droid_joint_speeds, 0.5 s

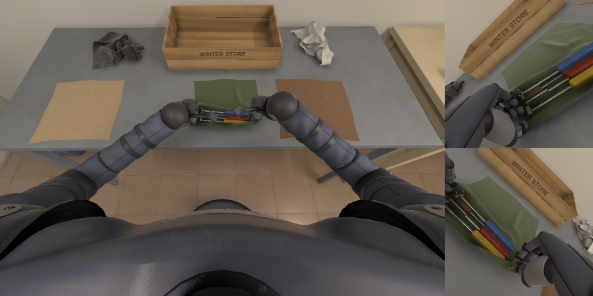R joints 25 32 -45 120 17 -87 48, 472 -120 48, -5 0 -100, 99 9 -5, 0, tips 15 52 119, 21 56 125, 3 57 125, -13 50 122, -27 52 110. L joints 24 30 -50 114 7 -79 53, 492 109 14, 5 0 -100, -100 5 -5, 14, tips 16 -36 122, 21 -63 124, 4 -66 124, -13 -66 122, -28 -67 109. Torso joints 709. Base. Head 0 66. Camera 110 0 597, 41 0 -91, 0 -100 0

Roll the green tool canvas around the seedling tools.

[0.00, 0.00, 0.00, 0.00, 0.00, 0.00, 0.00, 1.00, 0.000, 0.000, 0.000, 0.000, 0.000, 0.000, 0.000, 0.000, 0.000, 0.000, 0.000, 0.000, 0.000, 0.000, 0.000, 0.00, 0.00, 0.00, -0.01, -0.03, 0.03, 0.00, 1.00, 0.006, -0.060, -0.024, -0.002, 0.031, -0.011, 0.001, 0.013, -0.005, 0.000, 0.007, 0.000, 0.000, 0.009, 0.001, 0.000, 0.000, 0.000, 0.000, 0.00, 0.00]
